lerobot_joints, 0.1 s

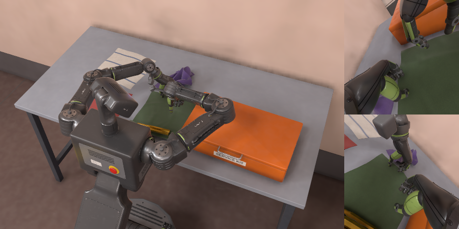R joints 102 32 -105 111 67 -67 77, 475 -59 85, -13 1 -99, 98 18 -12, 38, tips 15 21 124, 21 73 126, 4 73 126, -13 74 121, -27 75 109. L joints 80 19 -85 62 100 -57 -28, 591 23 30, -6 2 -100, -41 91 4, 38, tips 15 -21 125, 21 -73 125, 4 -74 125, -12 -74 121, -27 -76 109. Torso joints 337. Base. Camera -780 -661 1562, 61 29 -74, 41 -91 -2
{"right_j1.pos": 102.4, "right_j2.pos": 31.9, "right_j3.pos": -105.4, "right_j4.pos": 111.3, "right_j5.pos": 67.3, "right_j6.pos": -66.7, "right_j7.pos": 76.8, "right_grip.pos": 39, "right_thumb_x.pos": 14.7, "right_thumb_y.pos": 20.7, "right_thumb_z.pos": 124.3, "right_index_x.pos": 21.0, "right_index_y.pos": 73.2, "right_index_z.pos": 125.6, "right_middle_x.pos": 4.3, "right_middle_y.pos": 73.2, "right_middle_z.pos": 125.6, "right_ring_x.pos": -12.6, "right_ring_y.pos": 73.9, "right_ring_z.pos": 121.3, "right_little_x.pos": -27.3, "right_little_y.pos": 75.4, "right_little_z.pos": 109.4, "left_j1.pos": 80.5, "left_j2.pos": 19.1, "left_j3.pos": -85.0, "left_j4.pos": 61.7, "left_j5.pos": 99.5, "left_j6.pos": -57.0, "left_j7.pos": -28.3, "left_grip.pos": 39, "left_thumb_x.pos": 15.2, "left_thumb_y.pos": -20.6, "left_thumb_z.pos": 124.5, "left_index_x.pos": 21.3, "left_index_y.pos": -73.0, "left_index_z.pos": 125.3, "left_middle_x.pos": 3.8, "left_middle_y.pos": -73.9, "left_middle_z.pos": 125.3, "left_ring_x.pos": -12.2, "left_ring_y.pos": -74.1, "left_ring_z.pos": 121.3, "left_little_x.pos": -27.1, "left_little_y.pos": -75.6, "left_little_z.pos": 109.0, "t1.pos": 337.3, "forward.pos": 0.0, "left.pos": 0.0, "turn_left.pos": 0.0}

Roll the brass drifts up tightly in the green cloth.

{"right_j1.pos": 101.4, "right_j2.pos": 32.1, "right_j3.pos": -105.5, "right_j4.pos": 108.6, "right_j5.pos": 66.3, "right_j6.pos": -64.9, "right_j7.pos": 74.3, "right_grip.pos": 39, "right_thumb_x.pos": 14.9, "right_thumb_y.pos": 20.9, "right_thumb_z.pos": 124.3, "right_index_x.pos": 21.0, "right_index_y.pos": 73.3, "right_index_z.pos": 125.6, "right_middle_x.pos": 4.3, "right_middle_y.pos": 73.3, "right_middle_z.pos": 125.6, "right_ring_x.pos": -12.6, "right_ring_y.pos": 74.0, "right_ring_z.pos": 121.2, "right_little_x.pos": -27.1, "right_little_y.pos": 74.8, "right_little_z.pos": 109.4, "left_j1.pos": 81.4, "left_j2.pos": 20.5, "left_j3.pos": -85.5, "left_j4.pos": 64.2, "left_j5.pos": 98.2, "left_j6.pos": -56.3, "left_j7.pos": -23.5, "left_grip.pos": 39, "left_thumb_x.pos": 15.1, "left_thumb_y.pos": -21.0, "left_thumb_z.pos": 124.2, "left_index_x.pos": 21.2, "left_index_y.pos": -72.6, "left_index_z.pos": 125.3, "left_middle_x.pos": 3.8, "left_middle_y.pos": -73.9, "left_middle_z.pos": 125.2, "left_ring_x.pos": -12.2, "left_ring_y.pos": -74.2, "left_ring_z.pos": 121.3, "left_little_x.pos": -27.1, "left_little_y.pos": -75.8, "left_little_z.pos": 109.0, "t1.pos": 337.3, "forward.pos": 0.0, "left.pos": 0.0, "turn_left.pos": 0.0}
